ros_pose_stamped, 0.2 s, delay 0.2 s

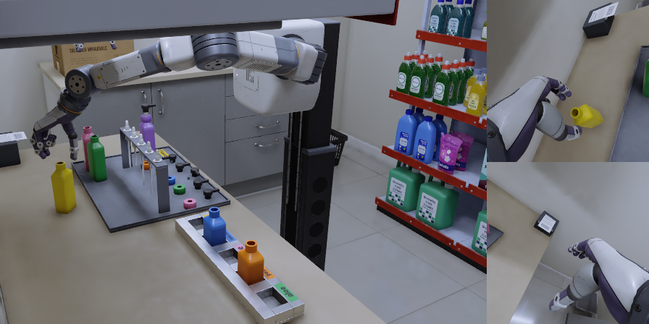R 492 -436 324, 0 0 -100, 100 0 0, 96, tips 15 -12 123, 21 106 124, 4 106 125, -13 107 122, -28 104 102. L 699 93 160, -1 0 -100, -80 60 1, 62, tips 15 -8 125, 24 -85 126, 6 -85 125, -10 -40 66, -22 -39 60. Base. Camera 792 1346 640, -40 -83 -39, -90 43 1
right_pose: {position: {x: 0.4920, y: -0.4356, z: 0.3244}, orientation: {x: -0.707, y: -0.707, z: 0.000, w: 0.001}}
right_gripper: {position: 0.0960}
right_thumb: {thumb_x: 0.0150, thumb_y: -0.0120, thumb_z: 0.1231}
right_index: {index_x: 0.0211, index_y: 0.1056, index_z: 0.1242}
right_middle: {middle_x: 0.0040, middle_y: 0.1063, middle_z: 0.1253}
right_ring: {ring_x: -0.0125, ring_y: 0.1067, ring_z: 0.1216}
right_little: {little_x: -0.0281, little_y: 0.1044, little_z: 0.1022}
left_pose: {position: {x: 0.6995, y: 0.0925, z: 0.1599}, orientation: {x: 0.448, y: -0.894, z: -0.002, w: 0.002}}
left_gripper: {position: 0.0619}
left_thumb: {thumb_x: 0.0149, thumb_y: -0.0082, thumb_z: 0.1245}
left_index: {index_x: 0.0237, index_y: -0.0852, index_z: 0.1257}
left_middle: {middle_x: 0.0060, middle_y: -0.0851, middle_z: 0.1255}
left_ring: {ring_x: -0.0097, ring_y: -0.0405, ring_z: 0.0659}
left_little: {little_x: -0.0215, little_y: -0.0390, little_z: 0.0595}
base: {forward: 0.0000, left: 0.0000, turn_left: 0.000}

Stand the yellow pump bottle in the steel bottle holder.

right_pose: {position: {x: 0.4917, y: -0.4342, z: 0.3248}, orientation: {x: -0.707, y: -0.707, z: 0.000, w: 0.000}}
right_thumb: {thumb_x: 0.0149, thumb_y: -0.0120, thumb_z: 0.1231}
left_pose: {position: {x: 0.6994, y: 0.0945, z: 0.1514}, orientation: {x: 0.456, y: -0.890, z: -0.001, w: 0.001}}
left_gripper: {position: 0.0554}
left_thumb: {thumb_x: 0.0149, thumb_y: -0.0132, thumb_z: 0.1245}
left_index: {index_x: 0.0237, index_y: -0.0812, index_z: 0.1257}
left_middle: {middle_x: 0.0060, middle_y: -0.0801, middle_z: 0.1255}
left_ring: {ring_x: -0.0097, ring_y: -0.0405, ring_z: 0.0654}
left_little: {little_x: -0.0214, little_y: -0.0391, little_z: 0.0595}
base: {forward: 0.0000, left: 0.0001, turn_left: 0.000}
